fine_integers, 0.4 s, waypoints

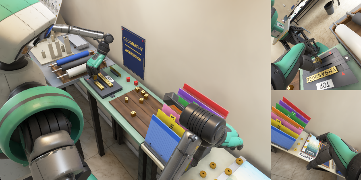R 380 -459 1093, 0 0 -100, 100 0 0, 96, tips 15 -12 123, 21 106 124, 4 106 125, -13 107 122, -28 104 102. L 407 319 870, 0 -1 -100, 99 11 0, 6, tips 16 -32 124, 15 -62 125, 6 -45 63, -10 -42 56, -22 -42 51. Base. Camera 24 -621 1585, 44 63 -64, 82 -58 0
37981,-45918,109277,-22204,-22216,1,9600,1494,-1202,12307,2112,10564,12424,394,10633,12532,-1255,10668,12163,-2815,10436,10223,40695,31911,87010,20905,23422,-135,616,1551,-3241,12426,1530,-6218,12527,643,-4496,6253,-1049,-4218,5610,-2193,-4163,5113,0,0,0

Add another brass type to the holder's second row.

38020,-45934,109277,-22204,-22221,2,9600,1492,-1200,12307,2113,10562,12425,393,10631,12533,-1256,10666,12164,-2816,10434,10224,40311,32646,85032,21945,22602,-96,0,1613,-4583,12016,1735,-4892,12112,639,-4499,6246,-1024,-4209,5618,-2134,-4097,5122,-4,37,1
